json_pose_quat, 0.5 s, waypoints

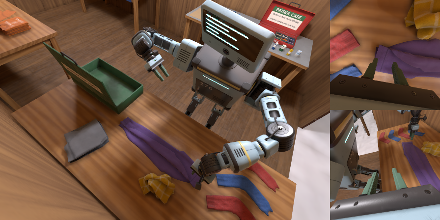R 318 -264 309, 0 82 -57, 100 0 0, 40. L 609 186 90, 0 1 -100, -15 -99 -1, 40. Base. Camera 923 78 941, -53 -26 -81, -57 81 11
{"right": {"position": [0.318, -0.264, 0.309], "rotation": [0.327, -0.628, -0.626, -0.329], "gripper": 0.040}, "left": {"position": [0.609, 0.186, 0.090], "rotation": [0.003, -0.997, 0.074, 0.001], "gripper": 0.040}, "base": [0.000, 0.000, 0.000]}

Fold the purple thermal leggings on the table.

{"right": {"position": [0.317, -0.264, 0.309]}, "left": {"position": [0.598, 0.185, 0.025], "rotation": [0.004, -0.995, 0.097, 0.002]}}
